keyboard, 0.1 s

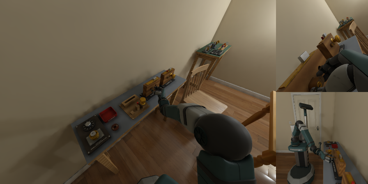R 130 501 571, -64 21 74, 76 -1 65, 25, tips 15 27 124, 22 66 125, 4 66 125. Base. Head 50 43. Camera 586, 0 68 73, 100 0 0

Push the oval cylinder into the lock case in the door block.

> x15 thumb -1 0 0
